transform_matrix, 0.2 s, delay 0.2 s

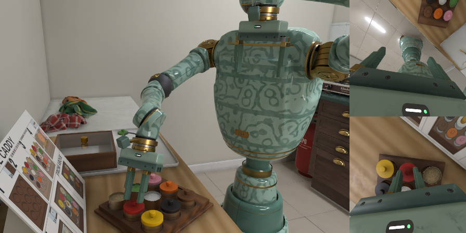R 646 -8 898, 40 17 -90, 41 -91 1, 28. L 358 152 1222, -1 -1 -100, 0 -100 1, 110. Base. Camera 1019 510 1296, -68 -68 -27, -71 70 2
right matrix: 0.818 0.410 0.404 0.646 0.371 -0.912 0.174 -0.008 0.440 0.008 -0.898 0.898; gripper: 0.028
left matrix: 1.000 0.003 -0.006 0.358 0.003 -1.000 -0.011 0.152 -0.006 0.011 -1.000 1.222; gripper: 0.110
base: 0.000 0.000 0.000

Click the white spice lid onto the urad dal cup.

right matrix: 0.846 0.359 0.395 0.599 0.329 -0.933 0.144 -0.067 0.420 0.008 -0.908 0.912
left matrix: 1.000 0.003 -0.005 0.358 0.003 -1.000 -0.010 0.152 -0.005 0.010 -1.000 1.222
